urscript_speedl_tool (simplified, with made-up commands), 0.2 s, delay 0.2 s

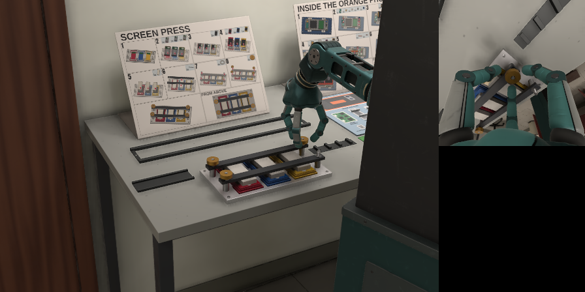R 215 675 1337, 5 100 -5, 62 -7 -78, 44, tips 0 -31 153, 26 15 152, -26 15 152. Base. Camera 1596, 0 46 89, 100 -1 0

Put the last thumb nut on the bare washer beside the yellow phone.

speedl(in_tool([0.000, 0.000, 0.000, 0.00, 0.00, 0.00]), a=5)
rq_move(183)
set_thumb([0.000, 0.000, 0.000])
set_index([0.000, 0.000, 0.000])
set_middle([0.000, 0.000, 0.000])
set_base([0.000, 0.000, 0.00])
